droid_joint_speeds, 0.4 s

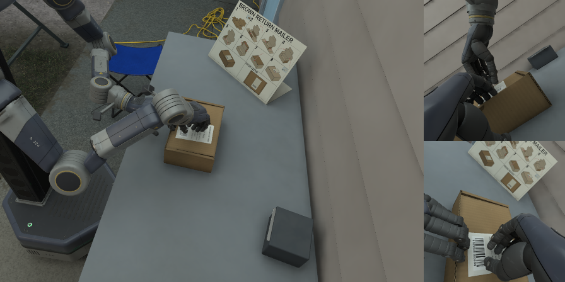R joints 15 50 -36 82 53 -87 -26, 548 -34 923, -1 7 -100, 51 86 6, 11, tips 15 34 124, 21 60 125, 4 60 125, -13 61 122, -27 63 109. L joints 49 24 -114 107 -56 -59 82, 469 -22 876, 70 -17 -69, -69 11 -72, 65, tips 15 -7 124, 22 -87 125, 4 -86 125, -12 -87 122, -27 -90 109. Torso joints 539. Base. Camera 584 -675 1663, 5 63 -77, 98 11 15

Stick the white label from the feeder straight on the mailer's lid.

[-0.28, 0.29, 0.05, -0.64, 0.03, 0.25, -0.15, 0.88, 0.000, 0.000, 0.000, 0.000, 0.000, 0.000, 0.000, 0.000, 0.000, 0.000, 0.000, 0.000, 0.000, 0.000, 0.000, 0.00, 0.00, 0.00, 0.00, 0.00, 0.00, 0.00, 0.48, 0.000, 0.000, 0.000, -0.003, 0.000, 0.000, 0.000, 0.000, 0.000, 0.000, 0.000, 0.000, 0.000, 0.000, 0.000, 0.000, 0.000, 0.000, 0.000]
